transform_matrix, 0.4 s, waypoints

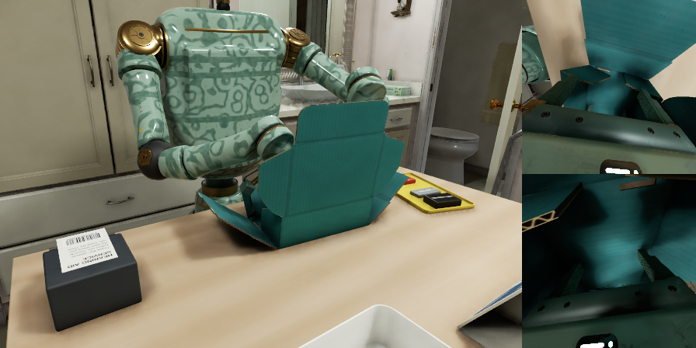R 474 -14 18, 0 38 -92, -100 -1 0, 99. L 470 125 92, -10 -8 -99, 99 -9 -10, 110. Base. Camera 1047 -460 372, -81 49 -33, 51 86 0
right matrix: 0.010 -1.000 -0.003 0.474 -0.924 -0.010 0.381 -0.014 -0.381 -0.001 -0.925 0.018; gripper: 0.099
left matrix: 0.085 0.991 -0.104 0.470 0.993 -0.094 -0.077 0.125 -0.086 -0.097 -0.992 0.092; gripper: 0.110
base: 0.000 0.000 0.000

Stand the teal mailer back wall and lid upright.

right matrix: -0.001 -1.000 0.004 0.474 -0.926 0.002 0.378 -0.013 -0.378 -0.004 -0.926 0.008
left matrix: 0.087 0.993 -0.079 0.479 0.993 -0.093 -0.078 0.124 -0.085 -0.071 -0.994 0.086; gripper: 0.098
